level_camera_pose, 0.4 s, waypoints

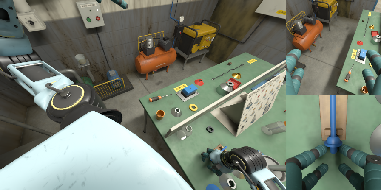R 346 606 17, 0 100 0, 47 0 -88, 18, tips 19 -17 131, 19 17 131, -19 17 131, -19 -17 131. L -95 45 402, 53 54 65, 77 1 -64, 105, tips 19 61 132, 19 -60 132, -19 -60 132, -19 60 132. Base. Camera 638, 0 80 60, 100 0 0
R587652254500600500547500412018t500500500i500500500m500500500r500500500 L476511351553554565577501436105t500500500i500500500m500500500r500500500 B500500500

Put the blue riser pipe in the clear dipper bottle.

R587651254500600500547500412003t500507500i500494500m500491500r500509500 L476511351553554565577501436090t500490501i500511501m500511501r500489501
